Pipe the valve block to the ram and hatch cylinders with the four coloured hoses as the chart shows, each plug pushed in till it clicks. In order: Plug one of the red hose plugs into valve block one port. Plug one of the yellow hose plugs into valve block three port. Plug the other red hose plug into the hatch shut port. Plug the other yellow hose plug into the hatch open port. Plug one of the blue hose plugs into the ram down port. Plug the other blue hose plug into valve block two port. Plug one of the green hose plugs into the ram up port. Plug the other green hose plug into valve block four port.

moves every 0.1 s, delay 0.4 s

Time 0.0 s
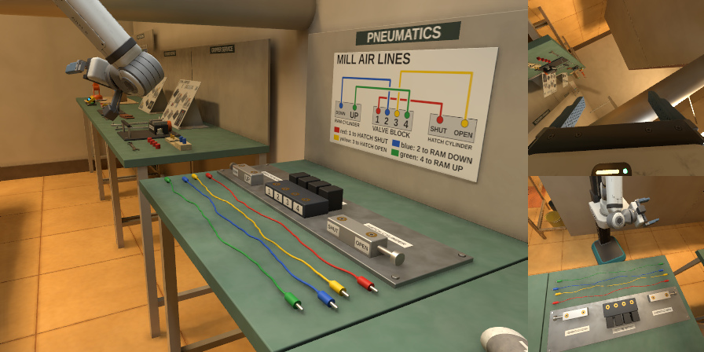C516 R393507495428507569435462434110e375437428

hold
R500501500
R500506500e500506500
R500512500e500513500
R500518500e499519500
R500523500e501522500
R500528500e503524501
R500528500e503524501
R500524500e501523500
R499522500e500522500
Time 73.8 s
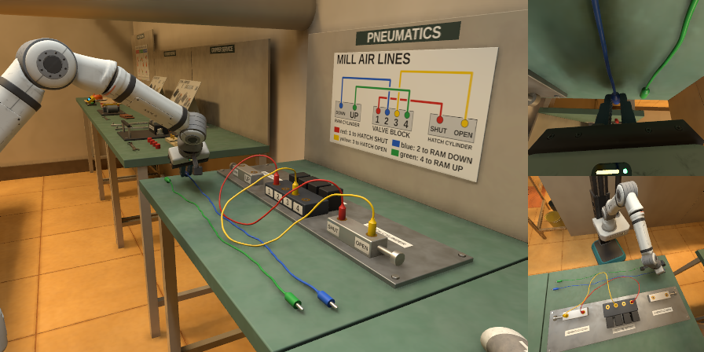C516 R435580547479572566412516455013e384495453

R505479499498502480500
R506479498497502480500
R507479498496502481500
R508480498494501481500
R510482499493501482500
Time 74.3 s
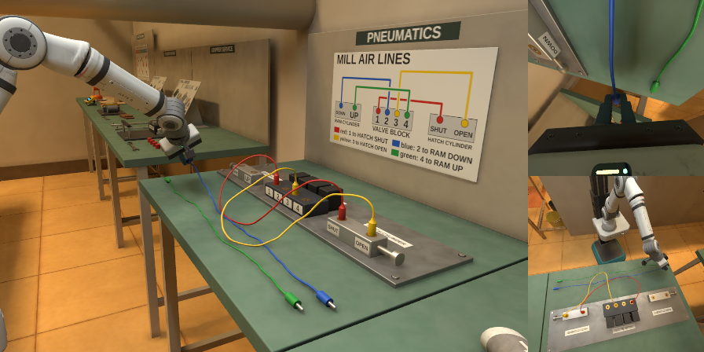C516 R438570547506572570421546459013e373487448

R514484499492501482500
R518488499490501483500
R521492500489500483500
R522497501488500484500
R522501501487499485500
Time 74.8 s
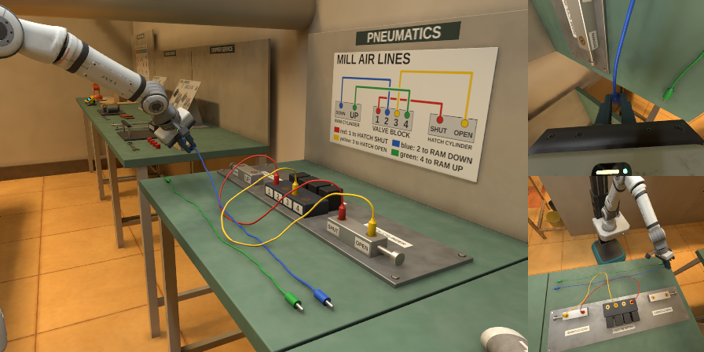C516 R442560546532571563439566455013e366483445

R522503501486499486500
R521504502485499486500
R520506504484499487500
R519506504483498489500
R519506504483497490500
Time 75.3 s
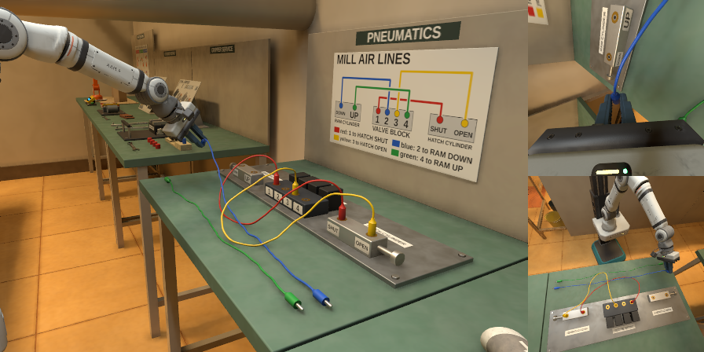C516 R452558547551571548459570441013e368486451

R518506504482497491500
R517507505482497492500
R517508505482496493500
R517507505482495494500
R516507505481495495500
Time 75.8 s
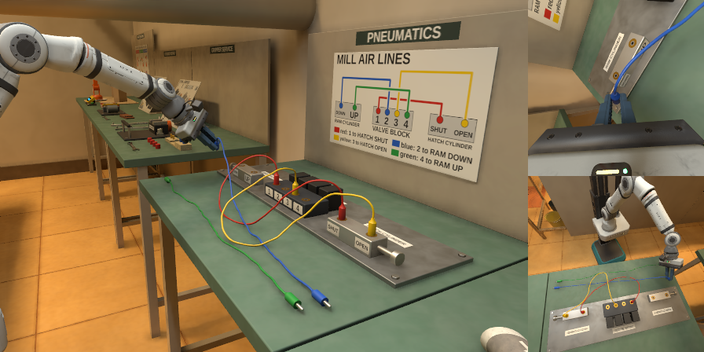C516 R463561549564571530475557422013e372493460

R516508506481494495500
R515508506482493496500
R515507506482493497500
R513506505484493498500
R511506504486493499500
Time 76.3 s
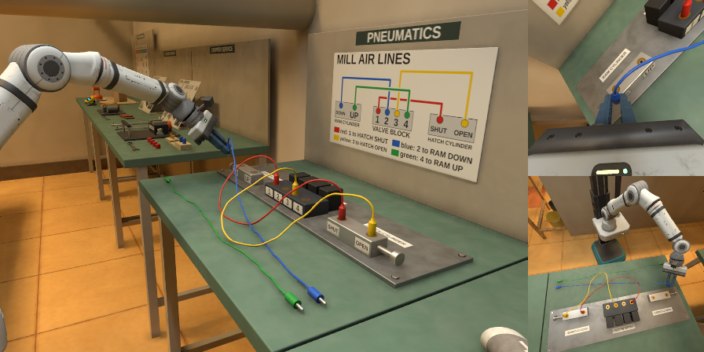C516 R471564551570571512486530406013e378504471

R509504503491494499500
R506503503495496499500
R503501502
R501500501499500500500
hold
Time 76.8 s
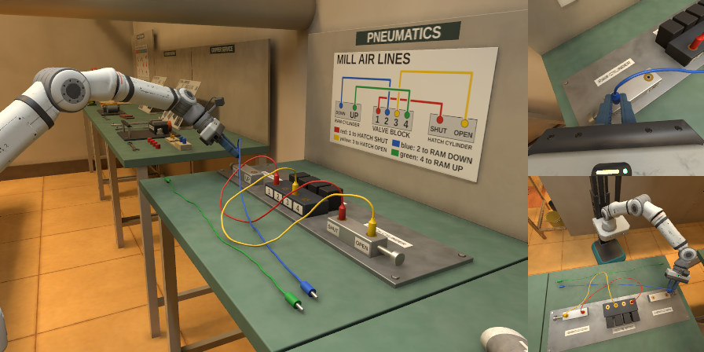C516 R478568554572570502500503400013e383515478

R500500500
hold
hold
R501502500
R501504500500500499500
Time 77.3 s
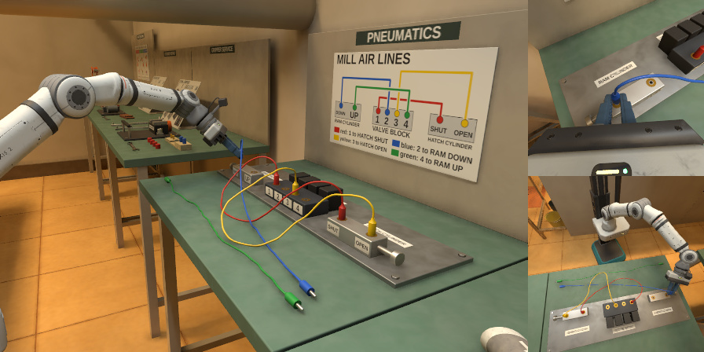C516 R479569555572569501502500400013e384516479

R501505499
R500504500
R500503500
R500505500
R500506500
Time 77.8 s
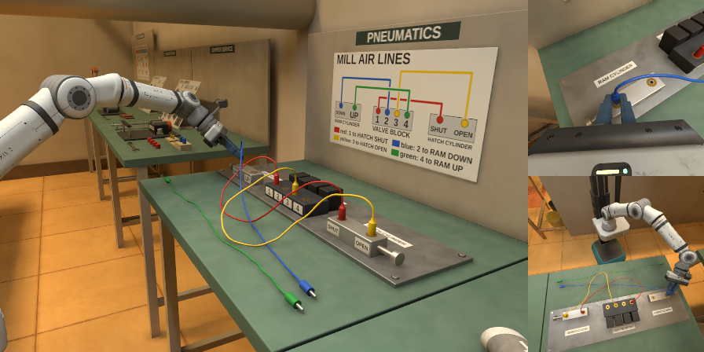C516 R479570555572569501502500400013e384516479

R500507500
R500511499500500501500
R500515499500500502500
R500517500500500503500
R499517500499500504500
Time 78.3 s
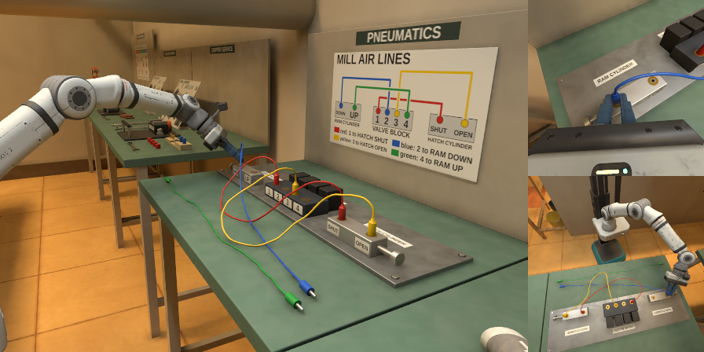C516 R480572555573568501502500400013e384517479

R499517500
hold
R499508500499500502500
R499504500499500501500
R500502499
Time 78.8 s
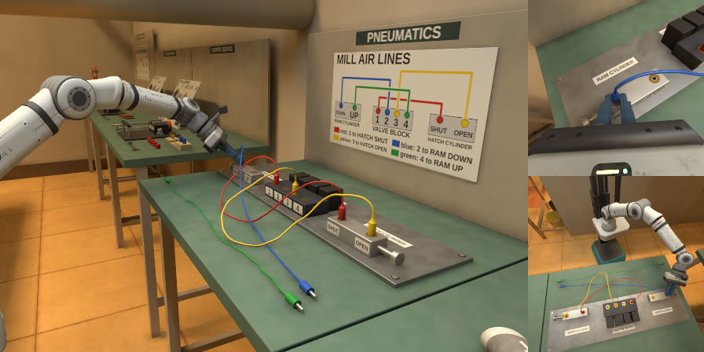C516 R480574555572569502502501400013e384518479

R500500499500500500500
hold
hold
R500500499500500501516
hold
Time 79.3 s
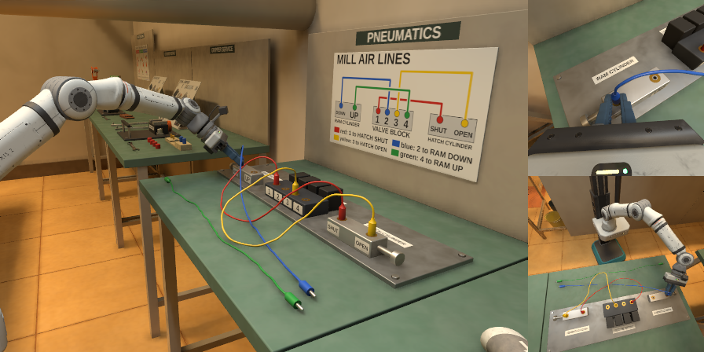C516 R480574555572569502502500400013e384517479

hold
hold
hold
hold
hold
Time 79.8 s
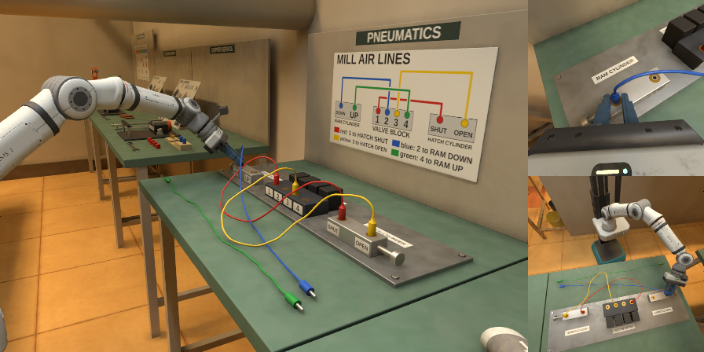C516 R480575555572570502502500400027e384517479

hold
R494495500499500499500
R487488500498499500500
R475476500493497500500
R467467498488495500500
R461462497484493500500
R460460494483493501500
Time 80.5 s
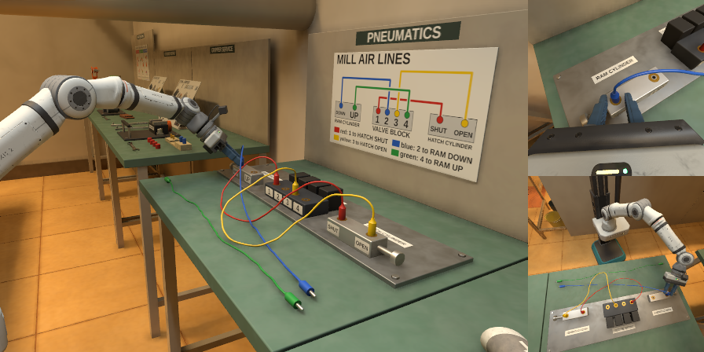C516 R477573555572569501503499400029e383515479

R462460488482493502500
R466461479482492503500
R478465466482492503500
R491471453482492504500
R505482447482493505500
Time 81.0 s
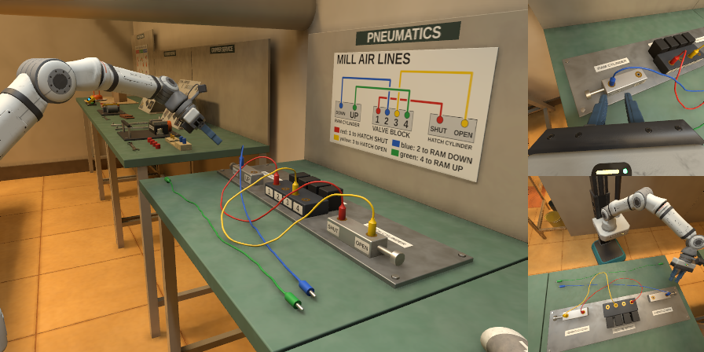C516 R459554552572569492514474405029e372505476

R514491444482493505500
R521498444482492505500
R523500445482492506500
R524500445483492506500
R524500446483493507500
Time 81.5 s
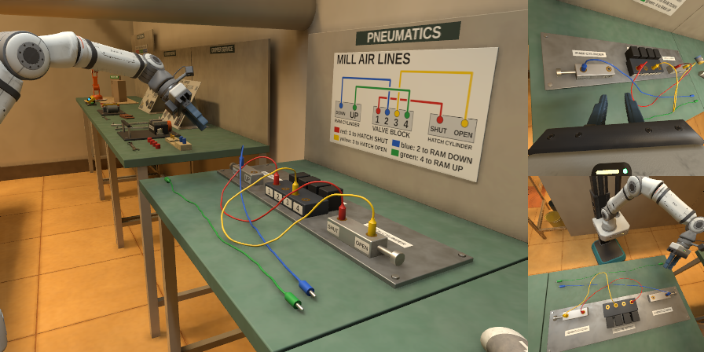C516 R456542530569569480530448420029e367492463

R523500446484493507500
R523500446484492508500
R523500446484492508500
R524500446484492509500
R524501447484492509500
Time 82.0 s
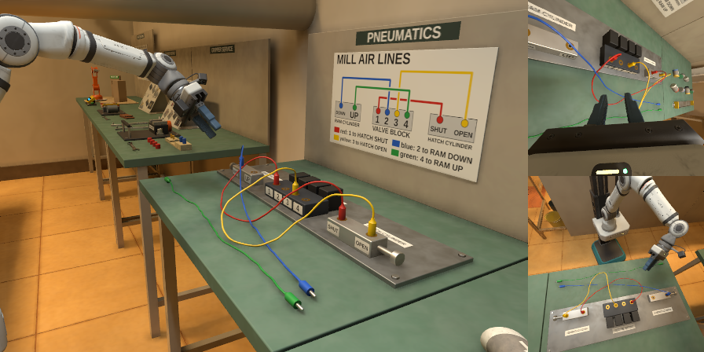C516 R468542502565570469546432444029e370487451

R523501446485492509500
R522500446485492510500
R523500446486493511500
R523500446486493511500
R523500446486492511500
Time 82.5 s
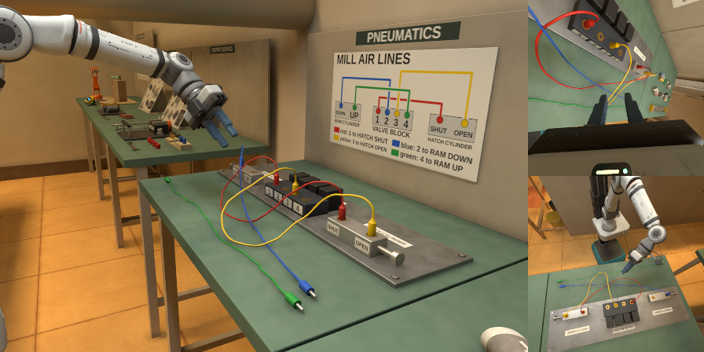C516 R480543475559569459564429471029e374485442

R523500446486492512500
R523501447487492512500
R523503447487492513500
R522504447488492513500
R522511448488492513500
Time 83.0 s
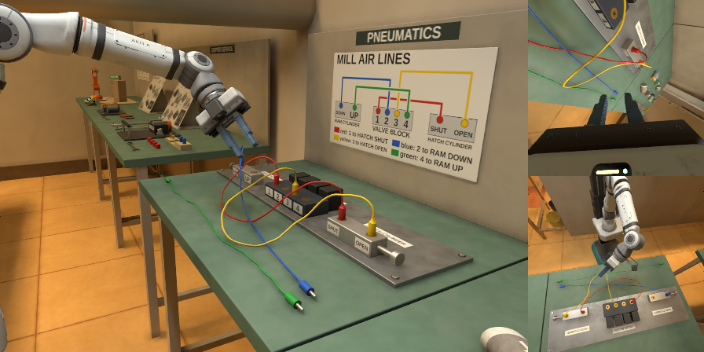C516 R492543448552570450580439498029e381486434

R521518450489492513500
R518527454489492514500
R516534458490492515500
R513543465490492515500
R511547471491492515500
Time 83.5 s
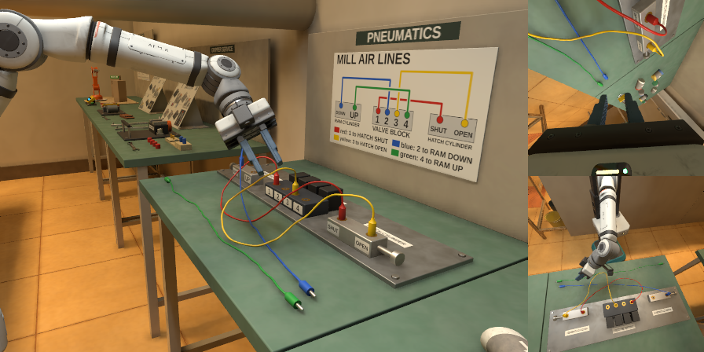C516 R503548421543570442590462520029e391490428

R507546479492492514500
R505541484494494512500
R502530490496496508500
R502519494497497504500
R500508497
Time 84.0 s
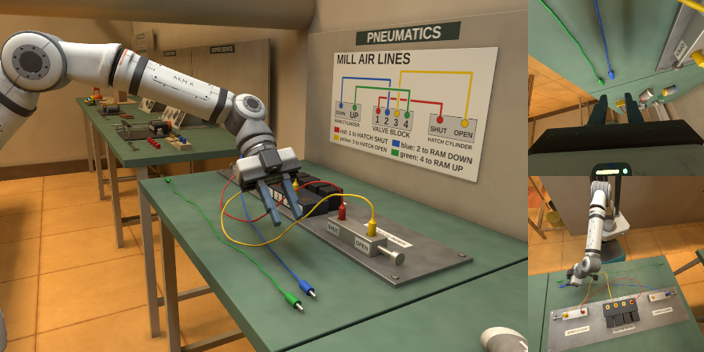C516 R510568404533570436592491537029e403499425

hold
hold
hold
hold
R503503495
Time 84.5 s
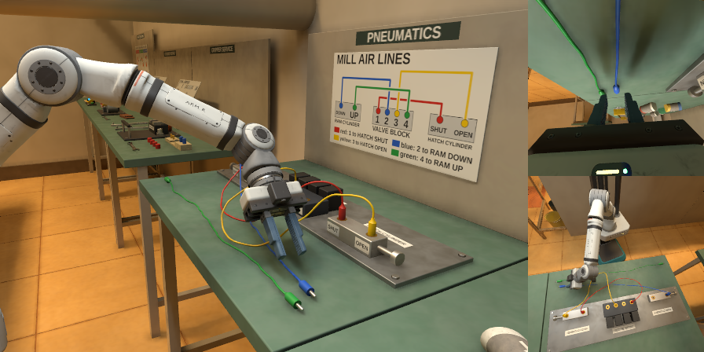C516 R510578401531569434591500542029e407503424

R506506489
R509512481500501501500
R510514478
R509516479
R507514484
R504510490
R503507494
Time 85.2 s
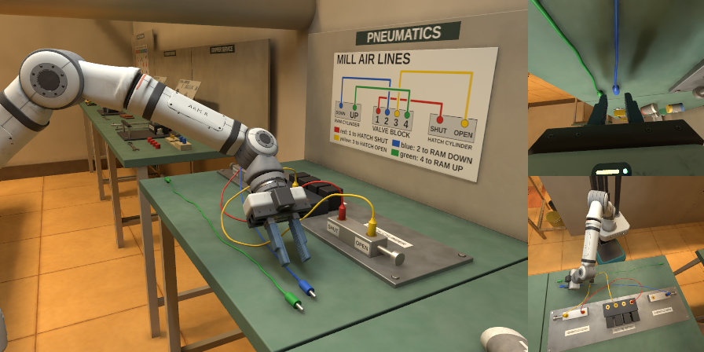C516 R513581396529569434591500541029e411506422

hold
hold
R500500500
R500500500500500500471
hold
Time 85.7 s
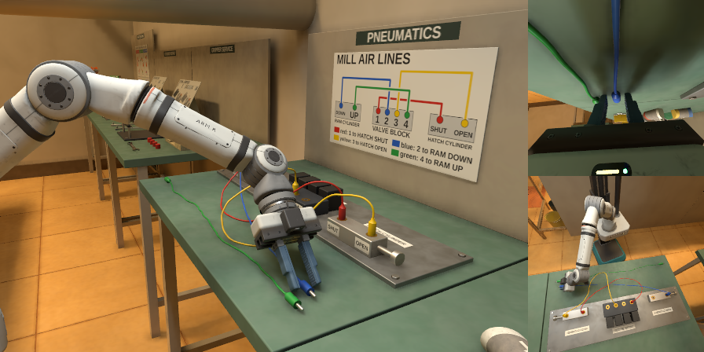C516 R516586390529569434591500541029e414509419

hold
hold
hold
hold
hold
hold
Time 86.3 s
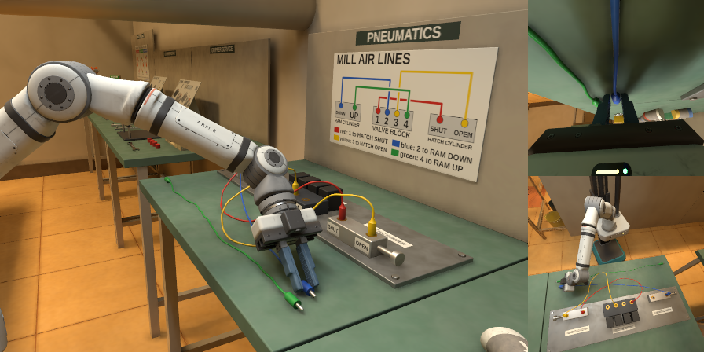C516 R516587390529569434591500541014e414509420

hold
R500492500501499498500
R500484501502498496500
R498473504504495493500
R496468507507492489500
R494462509510491487500
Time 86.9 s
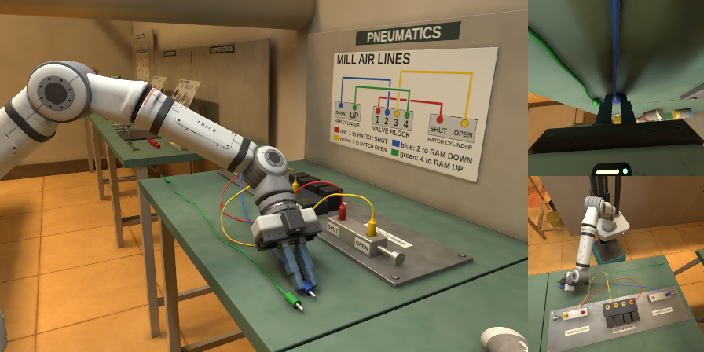C516 R516587390530569434591500541013e413509419

R491461511512491487500
R491461513513491488500
R489462515514492489500
R487463520515492490500
R484467525517492491500
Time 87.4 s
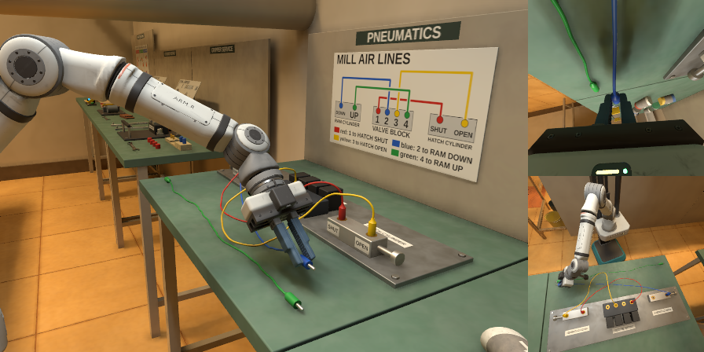C516 R514572393548570447584480550013e399494416

R481473531518493493500
R479478534518494494500
R478484539519495496500
R477489541519495498500
R476494543520495500500
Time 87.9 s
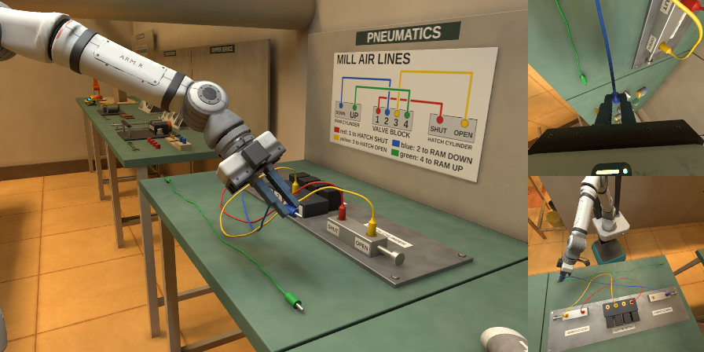C516 R507554403566570473571452552013e379482413

R476497544520496501500
R475499544520497502500
R475500545520498504500
R475501545520499506500
R475501545519500507500
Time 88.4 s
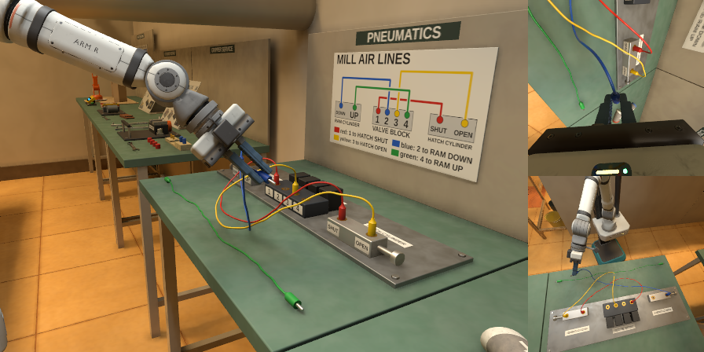C516 R496548423571570502565434538013e365477414

R477501546519500508500
R479503547518501509500
R486506548518502511500
R492509548517503512500
R503512546516504512500
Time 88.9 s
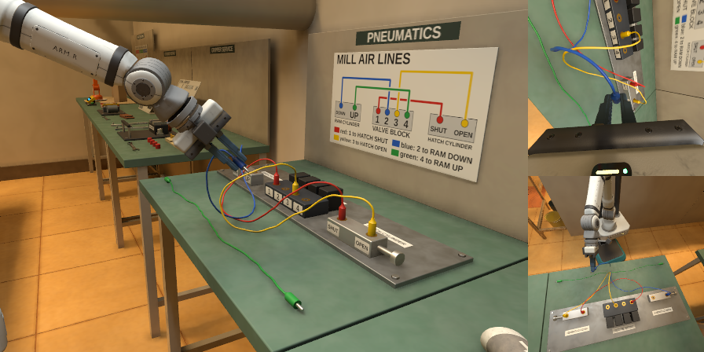C516 R483547445566571527569430515014e358475415

R511514543515505512500
R520516537515507513500
R525517531514508513500
R529516526513508513500
R531516523512508513500
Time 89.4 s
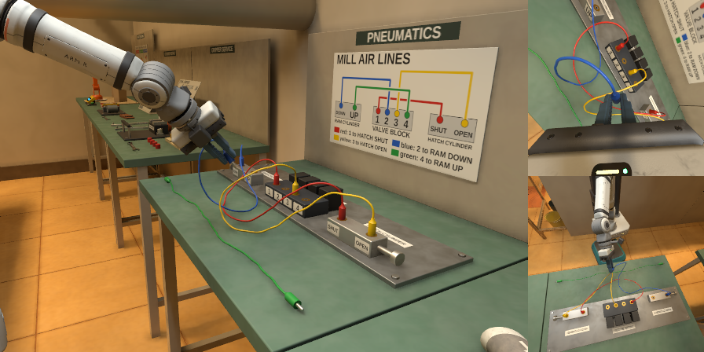C516 R479551469554571544582443491014e366477419

R532516519512510513500
R532516518511511513500
R531515517510511512500
R530514517510511512500
R526513515509512511500
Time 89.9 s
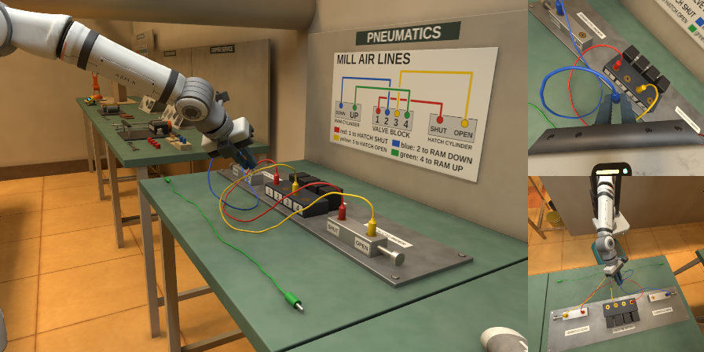C516 R493559483544572553590468469014e385487426

R522510512507511509500
R516507509505507506500
R511505505503504503500
R506502502501502501500
R502500501
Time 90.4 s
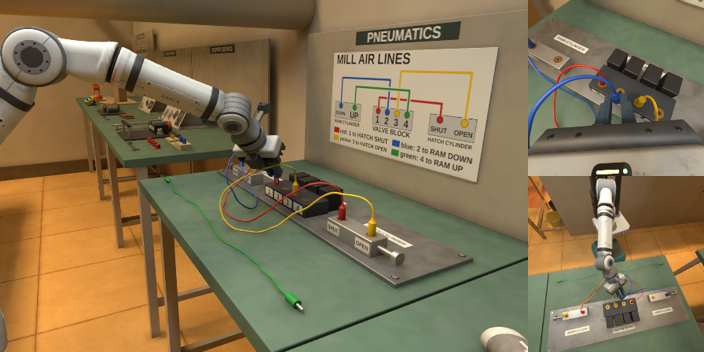C516 R508567492540572557585494448014e400498432

hold
hold
hold
R500502501
R500505502501500501500
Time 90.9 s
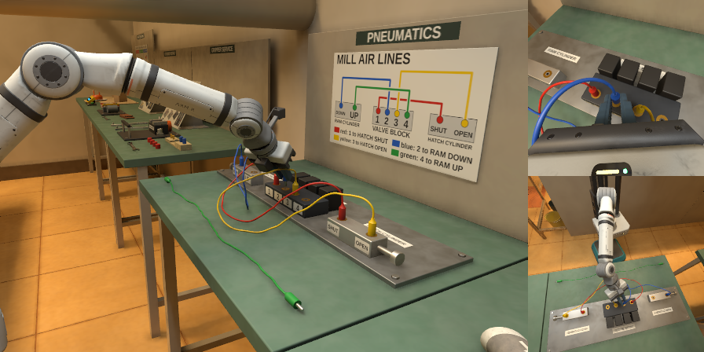C516 R512569494540572557582499443014e403501433

R500506502
R500504500
R499504500
R500505500
R500506500
R500507499
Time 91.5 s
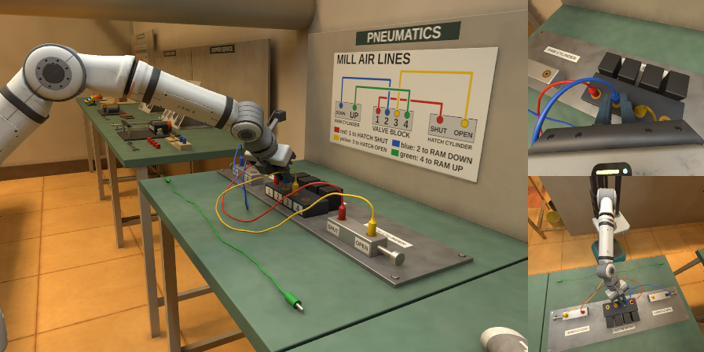C516 R512571494539572557582501443014e404502433

R500511499499500501500
R500516499498500501500
R500517499497500502500
R499517499
R500518499497500503500
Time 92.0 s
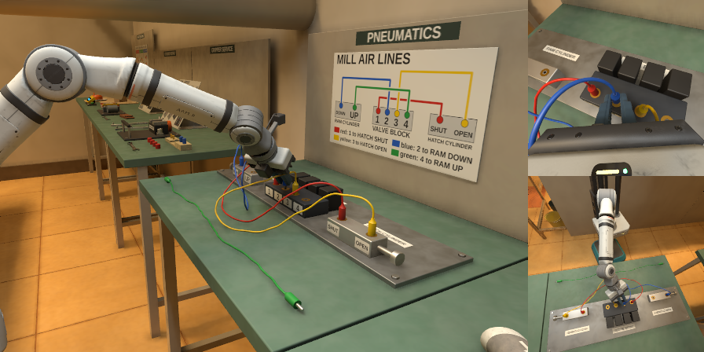C516 R512573494540571558582501443014e404503433

R499513499
R499509499498500502500
R500504499
R500502499499500501500
R500500499
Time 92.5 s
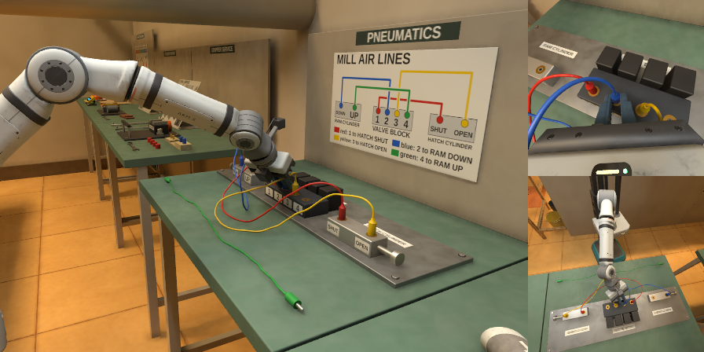C516 R512575494540572557582500443014e405503434

hold
hold
R499500499500500500515
hold
hold
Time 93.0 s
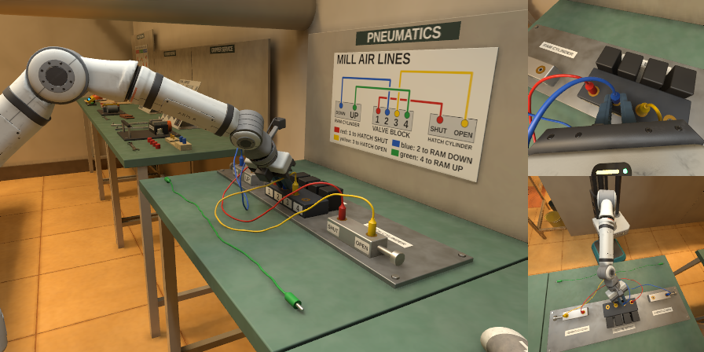C516 R512575494539572557582501443014e405503433

hold
hold
hold
hold
hold
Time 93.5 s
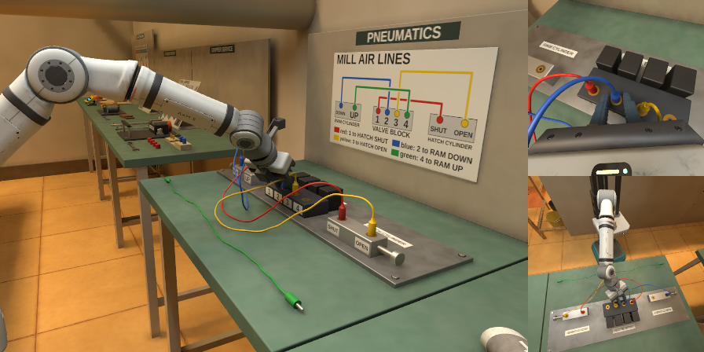C516 R512575494539572557582501443028e405503433

R497494496500501501500
R494488491501502502500
R488479484504504506500
R484474479507506511500
R483470477509508514500
R482470478509509516500
R481471480509510516500
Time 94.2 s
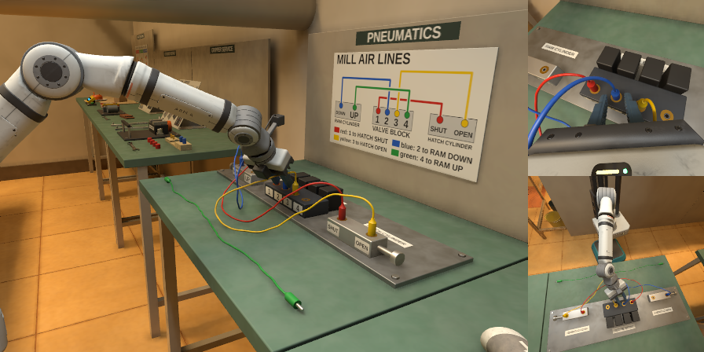C516 R509571491538572557580505441029e402500431

R480470481508510516500
R477470484507509517500
R474472488507509517500
R470475496506509517500
R466477504506509517500
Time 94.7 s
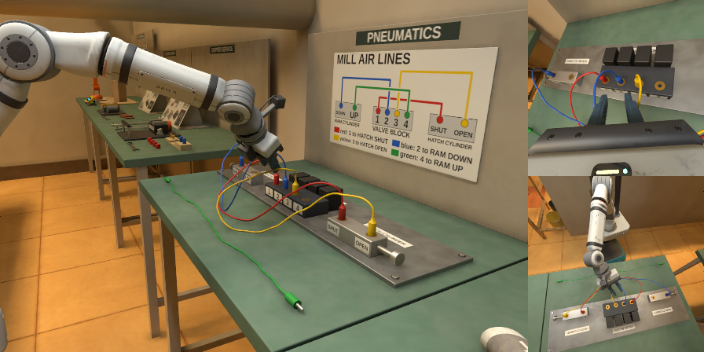C516 R500556480529572563565534432029e395492424

R466483513505509518500
R466488519505509518500
R467494524504509518500
R469496527504509518500
R471500530503509518500
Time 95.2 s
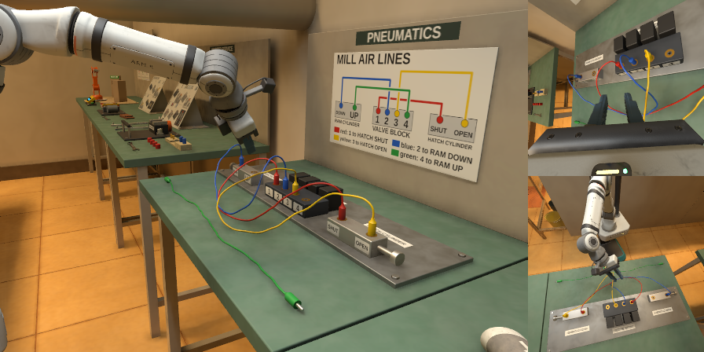C516 R485543479518572567539557428029e385485421

R472501530502509518500
R471501530502509518500
R471501530502509518500
R472502531501509518500
R472502531500509518500
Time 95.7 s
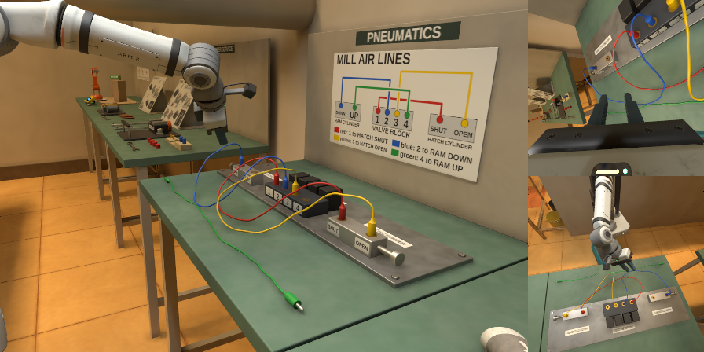C516 R469542493506572569506568427029e378482424

R472502530499510518500
R472503529499510518500
R472506529499509518500
R473510529498509518500
R473514528497509518500
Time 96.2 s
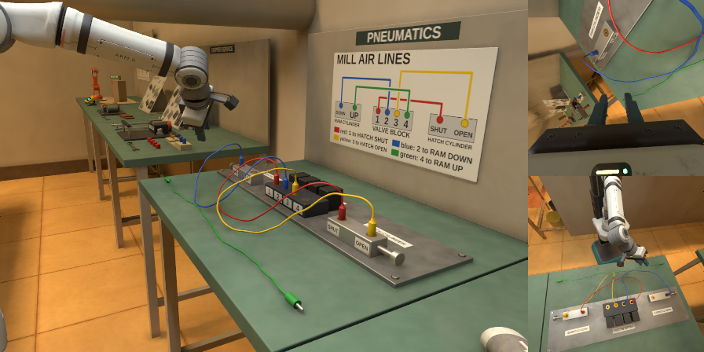C516 R455543508495572569473565429029e375482429

R474517526497509518500
R476522524496509518500
R478526521496510518500
R480529519495510517500
R482532516494509517500
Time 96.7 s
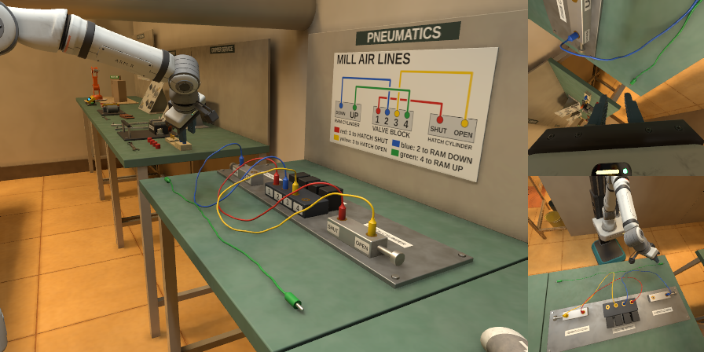C516 R441548522484572567443549434029e374483435

R484534513494509517500
R486536510493509517500
R488533508494509515500
R491529507494507512500
R494522504496505508500
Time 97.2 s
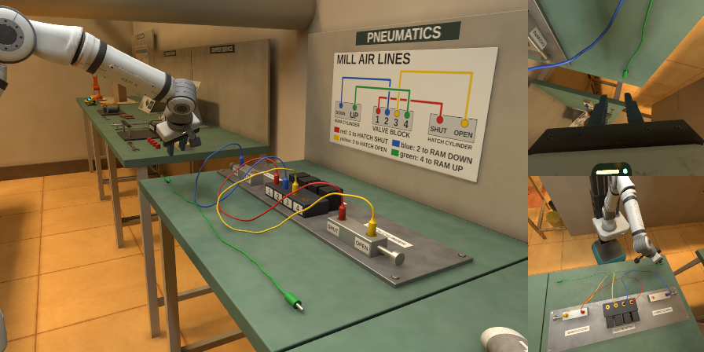C516 R431564532472572564421521442029e378487442

R496514502497503505500
R497507501
hold
R500500500
hold
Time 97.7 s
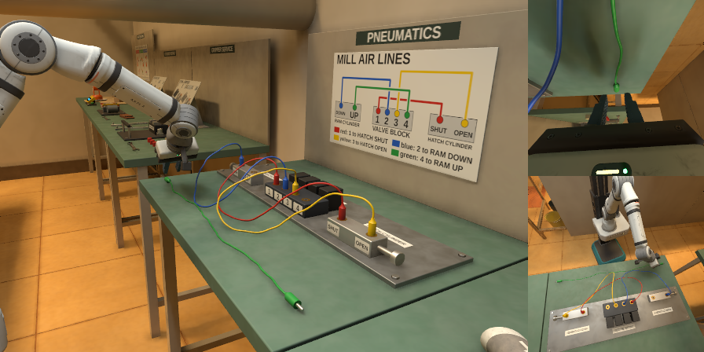C516 R426577534466572561413501450029e382491448

hold
R497503505
R494507511
R491512518500501500500
R490515521
R489516519
R491514515
